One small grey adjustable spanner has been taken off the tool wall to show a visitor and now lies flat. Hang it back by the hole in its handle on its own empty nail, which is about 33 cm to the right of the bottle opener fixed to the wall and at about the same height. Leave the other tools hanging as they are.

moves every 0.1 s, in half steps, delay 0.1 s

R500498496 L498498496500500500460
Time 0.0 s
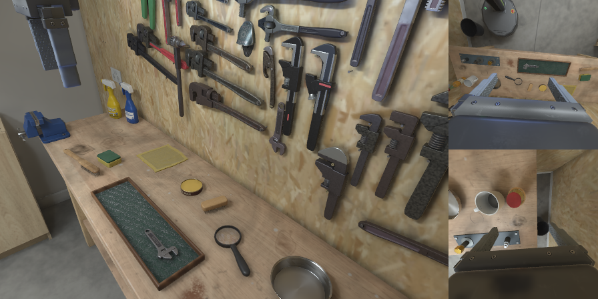C530 R593616287500600500565500424110e546587236 L439529356500600500435500576110e374463322

L498508500500504498460
L497522506500510496460
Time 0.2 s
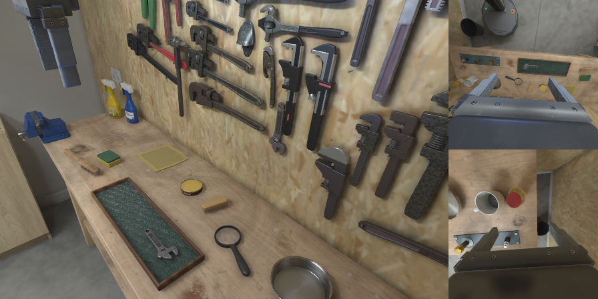C530 R593616287500600500565500424110e546587236 L439530356500600500435500576110e374463322

L495540515499518494500
L496558522499526490500
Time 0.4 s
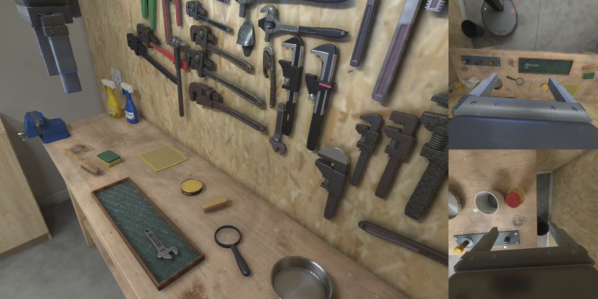C530 R593616287500600500565500424110e546587236 L439533357502600499439502579105e373466325

L495578527499534486460
L495590529498538484467
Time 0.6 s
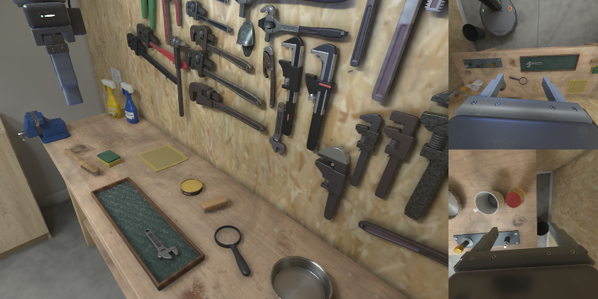C530 R593616287500600500565500424110e546587236 L439540360506600498449505586076e370472331

L496590524500538484500
L496582520503536488500
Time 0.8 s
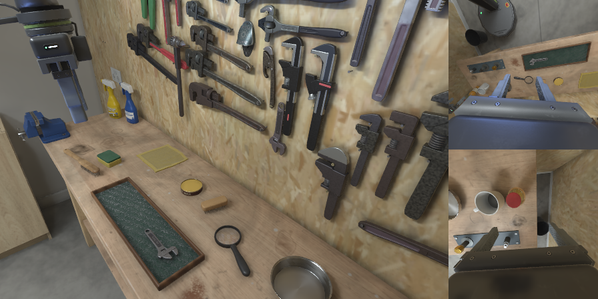C530 R593616287500600500565500424110e546587236 L439551364512599496462508592050e364485341

L500578518505534489500e483624552
L502578518507532491500e490636545
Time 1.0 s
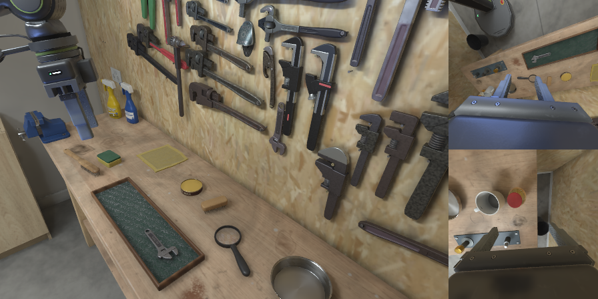C530 R593616288500600500565500424110e546587236 L440560367516599495476509597050e360500348

L504580520507532493500
L505588526508532495500
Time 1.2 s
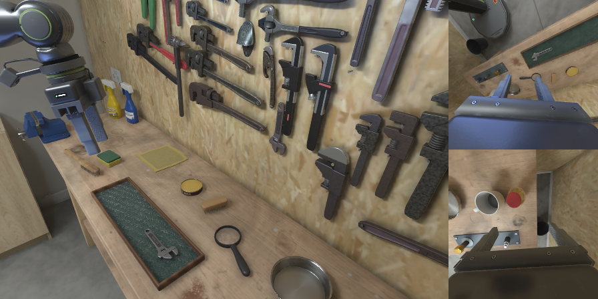C530 R593616287500600500565500424110e547587236 L441569369519598495489507599050e359514353

L509598533510534497500
L512606535512536501500
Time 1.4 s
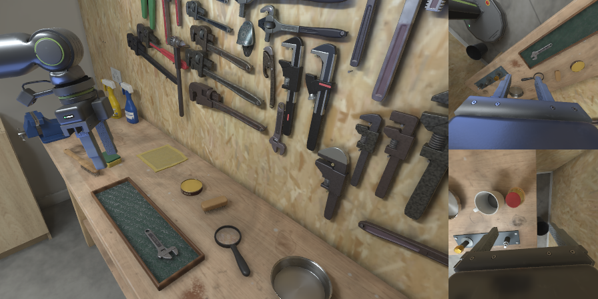C530 R593616287500600500565500424110e547587236 L442580373520598495502504600050e359531356

L513610533511538505500
R500500496 L515610529509538507500
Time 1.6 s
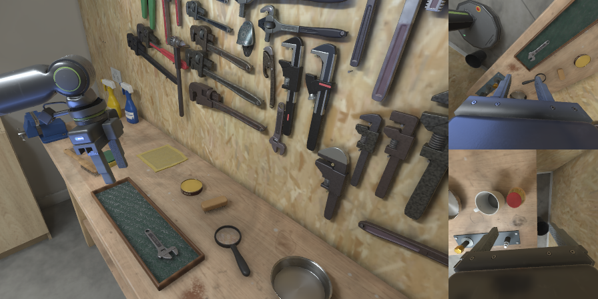C530 R593616287500600500565500424110e546587236 L443592378519598497516500599050e363550357

L515610529507538507500
L515610529507538509500
